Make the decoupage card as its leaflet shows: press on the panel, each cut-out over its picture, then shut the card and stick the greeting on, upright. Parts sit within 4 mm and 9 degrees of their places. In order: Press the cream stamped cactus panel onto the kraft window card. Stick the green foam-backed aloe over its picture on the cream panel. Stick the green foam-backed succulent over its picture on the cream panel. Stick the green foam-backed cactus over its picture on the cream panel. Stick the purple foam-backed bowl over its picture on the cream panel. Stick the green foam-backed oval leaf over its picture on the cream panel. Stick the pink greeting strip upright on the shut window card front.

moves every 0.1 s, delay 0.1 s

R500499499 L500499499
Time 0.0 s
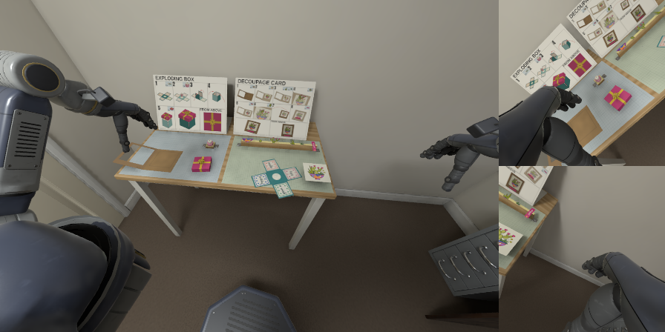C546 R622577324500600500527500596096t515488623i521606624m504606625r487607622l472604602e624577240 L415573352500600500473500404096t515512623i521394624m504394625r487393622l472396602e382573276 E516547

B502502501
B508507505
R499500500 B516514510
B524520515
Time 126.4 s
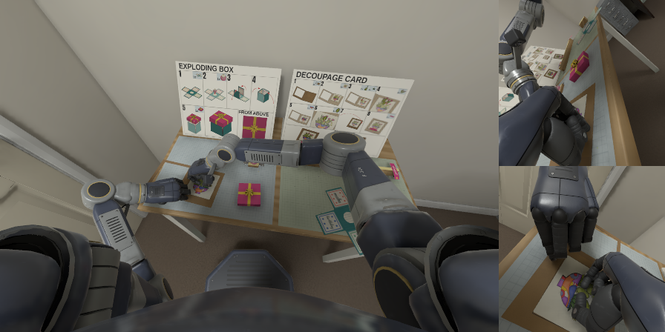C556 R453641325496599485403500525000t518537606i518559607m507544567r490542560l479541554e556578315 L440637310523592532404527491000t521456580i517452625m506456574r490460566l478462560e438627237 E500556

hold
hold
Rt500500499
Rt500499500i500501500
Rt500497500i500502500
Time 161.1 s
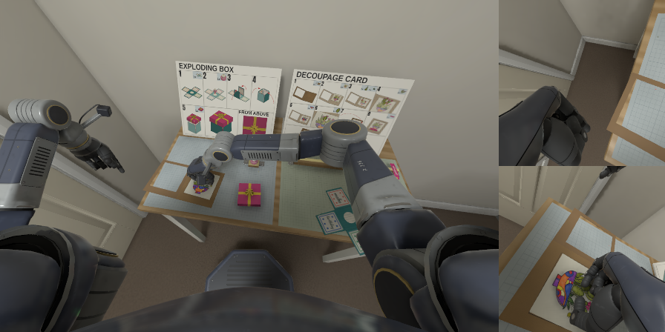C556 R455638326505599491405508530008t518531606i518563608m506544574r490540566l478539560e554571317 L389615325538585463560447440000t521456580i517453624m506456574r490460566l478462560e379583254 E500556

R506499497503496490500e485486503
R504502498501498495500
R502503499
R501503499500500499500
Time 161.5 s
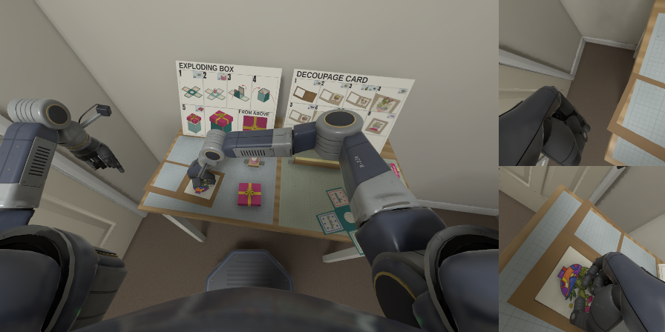C556 R457638326518598495405519526008t518531606i518563608m506544574r490540566l478539560e550565318 L389615325538585463560447440000t521456580i517453624m506456574r490460566l478462560e379583254 E500556

R501503498
R501503498
R501502499
hold
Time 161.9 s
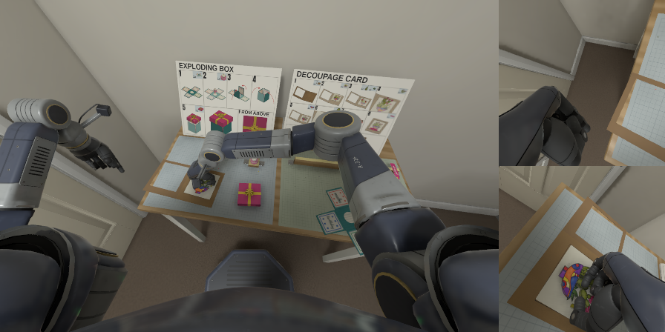C556 R457639325519598495405519526007t518531606i518562607m506544574r490540566l478539560e549566318 L389615325538585463560447440000t521456580i517453624m506456574r490460566l478462560e379583254 E500556

hold
R502498499t500497500i499505501 L502507499499500500500e499496499
R503492499i499506501 L503516498498500499500e498495496
R508481499 L505527497498499498500e502505495
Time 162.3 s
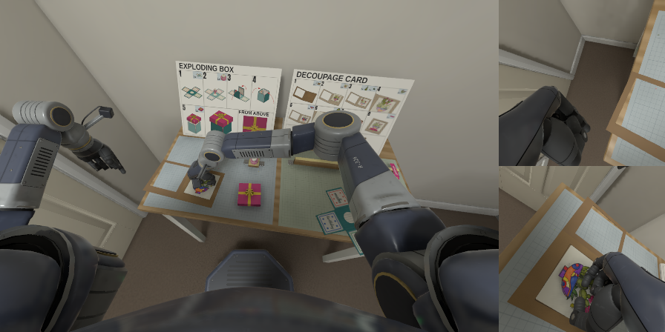C556 R457639325519598495405520526010t518529606i518564608m506544574r490540566l478539560e549566318 L389618325538584462560446441000t521456580i517453624m506456574r490460566l478462560e379583254 E500556

R514472498500500501500i500501500 L506537496498499498500e506515496
R523468499i500499500 L507538496
R532469499501500501500 L507533496499500499500
R541478498e543489495 L506528496
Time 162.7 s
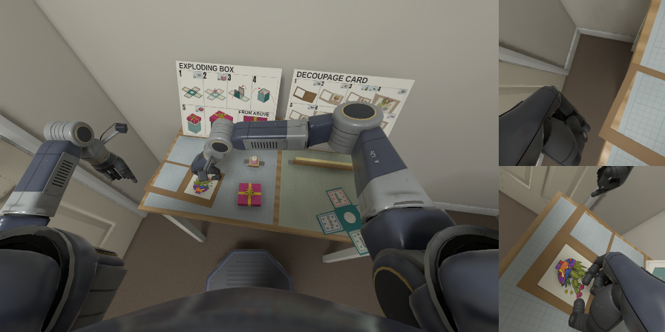C556 R465627325518598495405518526013t518528606i517567608m506544574r490540566l478539560e556561319 L392633324541582460559443443000t521456580i517453624m506456574r490460566l478462560e381588251 E500556

R547488498500500501500e547493491 L506522497
R551495498e551499486 L509514496
R553499498500500501500e552500481 L511507496
R553500499500499502500e551501476 L509499497
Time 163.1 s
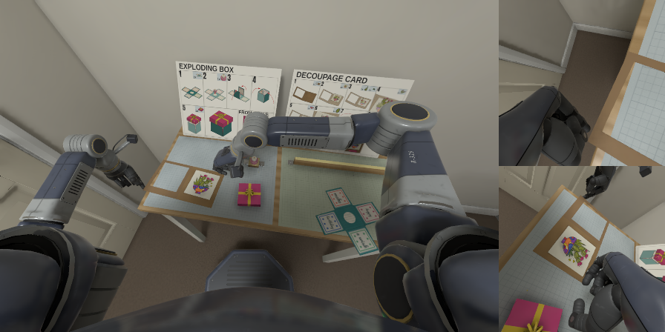C556 R488622325515599496405515526012t518528606i517566608m506544574r490540566l478539560e583557312 L395642322542582460558442443000t521456580i517453624m506456574r490460566l478462560e384593249 E500556

R553500499e549502472 L507494497
R552499498500500501500e546502468 L505489498
R552500498500500501500e544501464 L504486499
R553500498500500501500 L506483499
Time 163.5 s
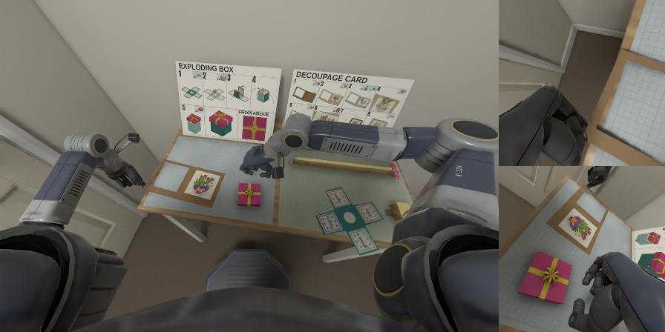C556 R511622325512599497404513526012t518528606i517566608m506544574r490540566l478539560e604558298 L397638322541582460559442443000t521456580i517453624m506456574r490460566l478462560e383592249 E500556

R553500498500500501500 L509481499
R553499498500500501500e531504456 L512475499501501501500
R553500498500500501500e526503455 L515471497502501502500e494487505
R553500499500500501500e521505456 L517468495502500502500e489479503
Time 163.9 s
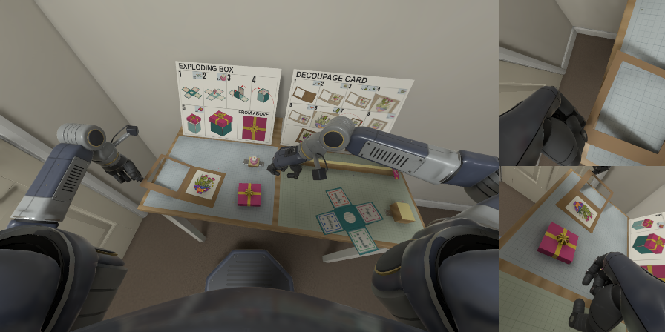C556 R532622325510599497404511526012t518528606i517566608m506544574r490540566l478539560e616560283 L401630322540583461559444442000t521456580i517453624m506456574r490460566l478462560e382591251 E500556

R553500499500500501500e517506458 L519468494502500502500e486471503
R552499499500499501500e512505461 L521470493503500503500e486466503
R552500499500499501500e509505464 L524473493503500503500e488466505
R553500498500500501500e506504468 L528476492503500503500e490465507
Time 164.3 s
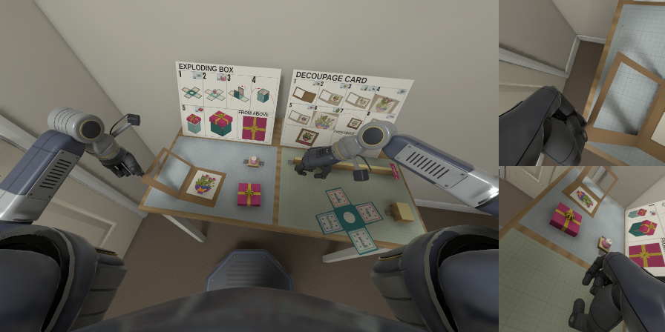C556 R558622325508600498404508526012t518528606i517566608m506544574r490540566l478539560e624563260 L411615319536587465562450439000t521456580i517453624m506456574r490460566l478462560e375575252 E500556

R553500498500500501500e504504472 L531480491503500503500e492463509
R552499499501500502500e502503477 L533484490503500503500e495469512
R552500499e501502482 L535489489503500502500e500482517
R552500499500499501500e500502488 L535493490503500502500e502487521
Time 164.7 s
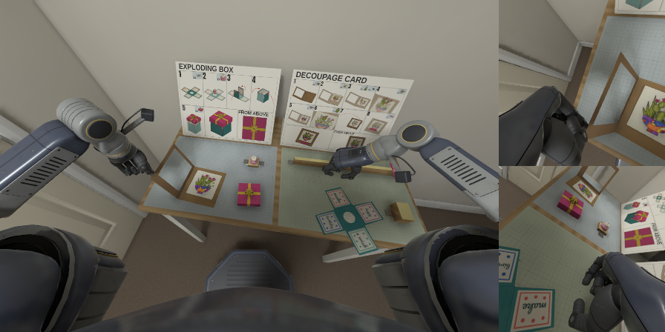C555 R578622324505600499404505526012t518528606i517566608m506544574r490540566l478539560e626564250 L423609316531590469564456437000t521456580i517453624m506456574r490460566l478462560e373564256 E500556

R552500499500499501500e500501492 L535497490503500503500e504481526
R552500498500500501500e500500496 L535503490503500503500e507485529
R552499498500500501500e500499500 L535508490503500502500e510496531
R552500499e500499505 L533512490503500502500
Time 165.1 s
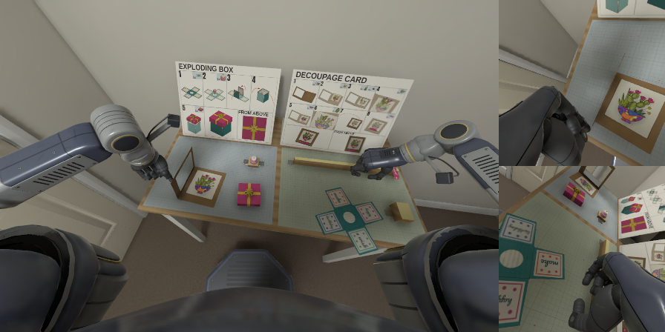C556 R604622324502600499403502525012t518528606i517566608m506544574r490540566l478539560e625565246 L441610312527593473566462435000t521456580i517453624m506456574r490460566l478462560e376557270 E500556

R551501499500500501500e500498509 L531516490502500502500
R548503499e499499512 L529520491502500502500
R543506499501500500500e499501515 L526522492503500502500
R531508498e500501516 L521523493503500502500
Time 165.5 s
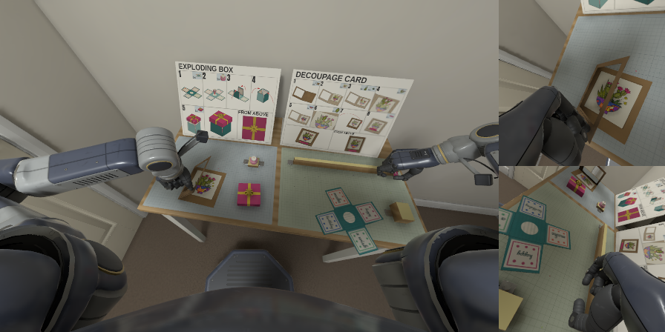C556 R623624324500600500403501525012t518528606i517566608m506544574r490540566l478539560e625565249 L452617309524594476567466434000t521456580i517453624m506456574r490460566l478462560e382560282 E500556

R519506498500500500500 L516524494502500502500
R508502499 L512522495502500502500
L509519496
L505515497501500501500
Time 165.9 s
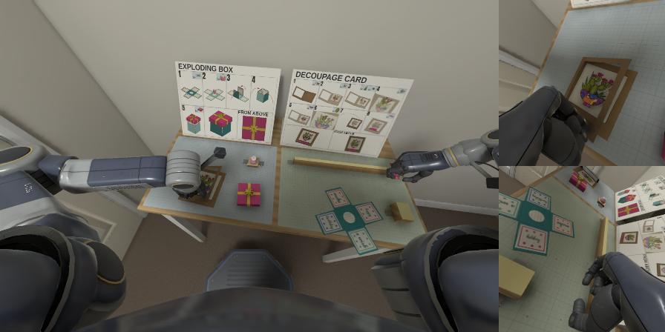C556 R631626324500600500403500525012t518528606i517566608m506544574r490540566l478539560e625565253 L459627307521596479568471433000t521456580i517453624m506456574r490460566l478462560e390565291 E500556

R499499499 L503513498501500501500
L502511498501500501500
L502510498e504502504
L501510499501500500500
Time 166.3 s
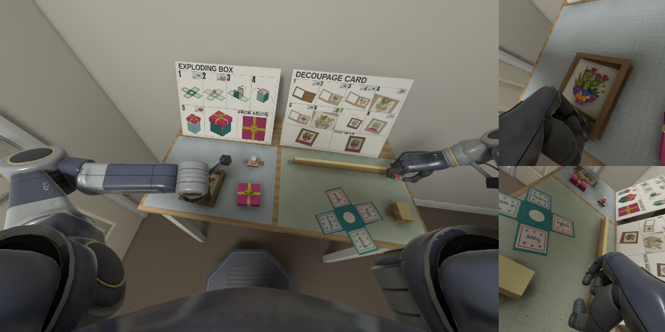C556 R631626324500600500403500525012t518528606i517566608m506544574r490540566l478539560e625565253 L461633306519596480569473433000t521456580i517453624m506456574r490460566l478462560e393569294 E500556

L501508499501500501500
L501501499
L499494499501500500500
L491488501501503499500
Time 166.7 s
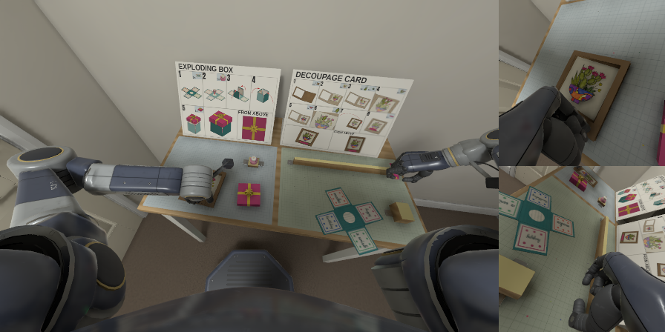C556 R631626324500600500403500525012t518528606i517566608m506544574r490540566l478539560e625565253 L462634306518597482569474432000t521456580i517453624m506456574r490460566l478462560e394570295 E500556

L482485504501507497500
L472486508501512495500
L463489511500515494500e459472443
L458490512500516494500e463471434
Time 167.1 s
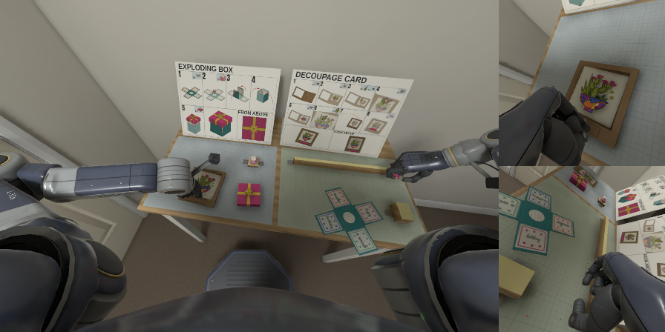C556 R631626324500600500403500525012t518528606i517566608m506544574r490540566l478539560e625565253 L451628310521595479555471422000t521456580i517453624m506456574r490460566l478462560e380560278 E500556

L457490512501517494500e473474433
Re500500501 L458490512501518493500e482479437
Re500501501 L458491513501518493500e490484446
L459491513501517494500
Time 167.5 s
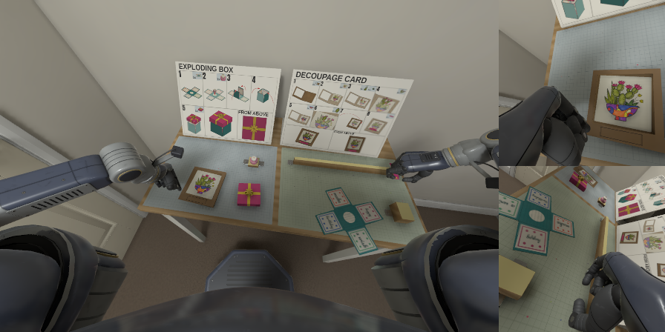C555 R631626324500600500403500525012t518528606i517566608m506544574r490540566l478539560e625565254 L435625314524594474533467412000t521456580i517453624m506456574r490460566l478462560e372552257 E500556

L463491512502515494500
L472494508502512495500
L482496504501508497500
L492498501500504499500
